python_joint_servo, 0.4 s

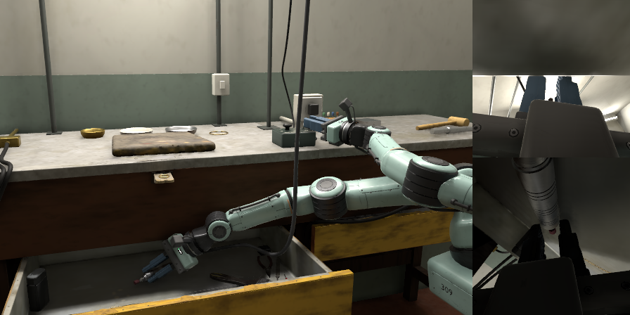R joints 36 77 57 28 -75 18 122, 643 -472 28, 80 -17 -57, -39 57 -72, 21. L joints -50 87 69 65 5 -47 100, 137 -567 402, 43 -90 11, 90 41 -18, 17. Torso joints 162. Camera 747 617 599, -29 -93 -23, -95 30 0
right.servo_j([0.624, 1.335, 1.001, 0.491, -1.312, 0.306, 2.123])
right.gripper.move(0.021)
left.servo_j([-0.874, 1.525, 1.197, 1.141, 0.082, -0.816, 1.745])
left.gripper.move(0.017)
torso.move(0.162)

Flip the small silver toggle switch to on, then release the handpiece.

right.servo_j([0.621, 1.345, 1.012, 0.477, -1.303, 0.315, 2.101])
right.gripper.move(0.019)
left.servo_j([-0.916, 1.557, 1.192, 1.013, 0.062, -0.730, 1.752])
